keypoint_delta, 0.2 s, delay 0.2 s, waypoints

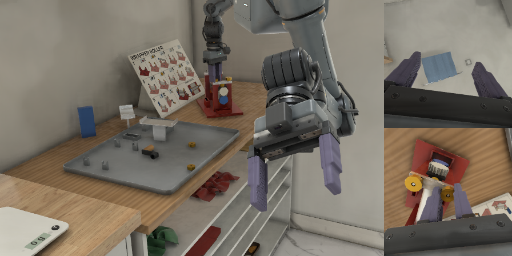R 79 489 1872, 0 100 0, -74 0 -67, 24. L 120 291 524, -11 54 -84, 81 -44 -39, 94. Base. Camera 1499, -1 35 94, 100 4 0

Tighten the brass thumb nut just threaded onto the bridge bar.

R498500500485499480515499521 L500500500 B500500500
